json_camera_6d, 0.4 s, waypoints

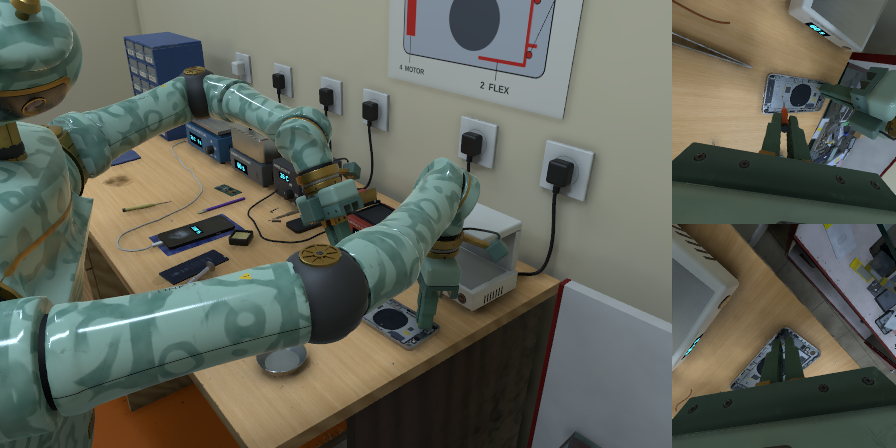R 134 143 827, -6 89 45, 8 45 -89, 5. L 20 58 870, 34 94 7, 56 -14 -82, 10. Base. Camera 529, -2 -89 -46
{"right": {"position": [0.134, 0.143, 0.827], "rotation": [0.995, 0.019, 0.096, 0.077, 0.452, -0.889], "gripper": 0.005}, "left": {"position": [0.020, 0.058, 0.870], "rotation": [0.759, -0.314, 0.570, 0.557, -0.141, -0.819], "gripper": 0.010}, "base": [0.000, 0.000, 0.000]}

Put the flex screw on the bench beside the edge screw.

{"right": {"position": [0.135, 0.148, 0.830], "rotation": [0.995, 0.021, 0.096, 0.077, 0.444, -0.893], "gripper": 0.008}, "left": {"position": [0.020, 0.058, 0.870], "rotation": [0.759, -0.314, 0.570, 0.557, -0.141, -0.819], "gripper": 0.000}, "base": [0.000, 0.000, 0.000]}
